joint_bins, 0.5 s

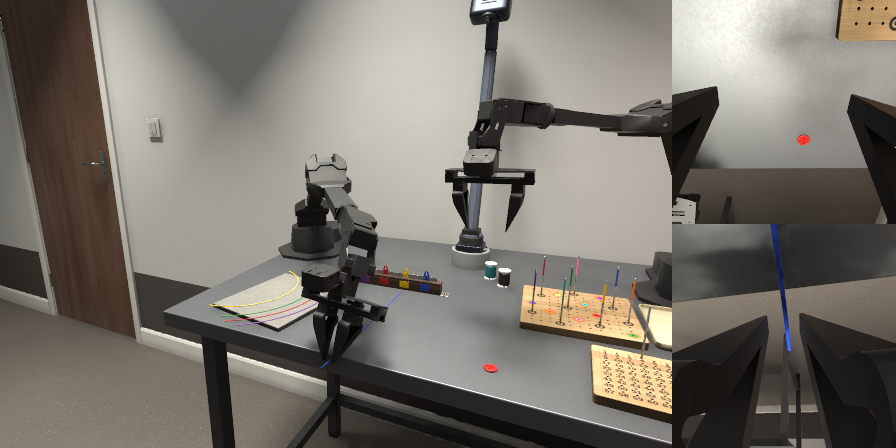R joints 39 55 45 -23 65 53, 594 -127 12, 43 -10 -90, 12 99 -5, 16. L joints 55 27 57 -1 96 52, 344 77 197, 2 2 -100, 5 100 2, 66. Camera 1126 166 377, -86 -45 -23, -46 89 -2

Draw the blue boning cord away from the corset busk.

128 128 130 128 128 129 187 128 128 128 128 128 128 255
